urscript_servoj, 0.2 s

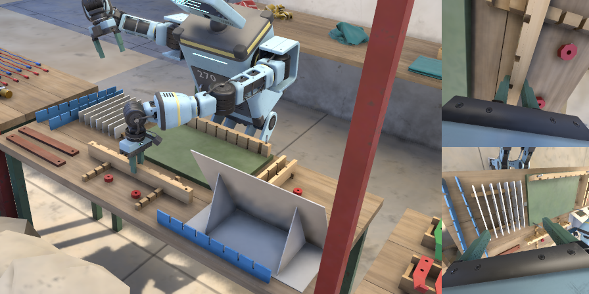R joints 122 81 -62 115 -54 101 -141, 371 -347 269, 0 44 -90, -10 90 43, 110. L joints 112 0 -88 38 84 -87 -52, 658 60 24, 0 0 -100, 100 0 0, 24. Torso joints 392. Base. Camera 1662 1074 960, -72 -48 -51, -58 81 5
servoj([2.1340, 1.4204, -1.0861, 2.0068, -0.9446, 1.7645, -2.4608]) # right
rq_move(0) # right
servoj([1.9581, 0.0060, -1.5272, 0.6649, 1.4735, -1.5203, -0.9094]) # left
rq_move(200) # left
set_torso([0.392])
set_base([0.000, 0.000, 0.0000])

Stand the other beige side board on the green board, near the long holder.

servoj([2.1342, 1.4215, -1.0857, 2.0079, -0.9442, 1.7642, -2.4607]) # right
servoj([1.9665, 0.0102, -1.5225, 0.6749, 1.4745, -1.5302, -0.9042]) # left
rq_move(253) # left
set_base([0.000, 0.000, 0.0001])
